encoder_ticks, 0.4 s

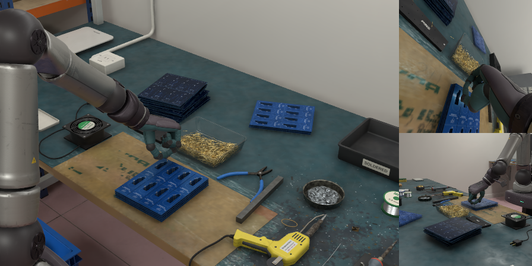R joints -29 22 -7 110 -60 35 70, 536 85 33, -1 -33 -94, 99 -11 3, 0, tips 17 40 107, 19 51 108, 7 45 63, -10 43 56, -22 41 51. Torso joints 474. Base. Camera -263 -746 821, 63 57 -53, 67 -74 -1
1721,2299,1966,3298,1361,2441,2844,0,17,40,107,19,51,108,7,45,63,-10,43,56,-22,41,51,474,0,0,2048

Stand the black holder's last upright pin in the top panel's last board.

1720,2302,1964,3299,1357,2438,2849,0,20,56,96,23,36,97,7,45,63,-10,43,56,-21,41,51,474,0,0,2048
